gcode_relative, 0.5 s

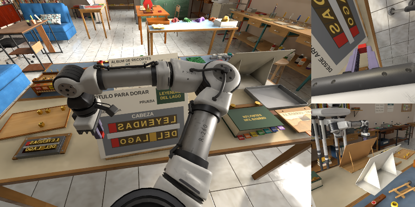R 555 155 189, 1 0 -100, -100 8 -1, 19. Base. Head -8 43. Camera 251 -11 597, 72 -10 -69, -14 -99 0

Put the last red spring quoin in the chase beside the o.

G91 G1 X13.9 Y146.4 Z0.1 A0.2 B0.2 C1.7 S0.4
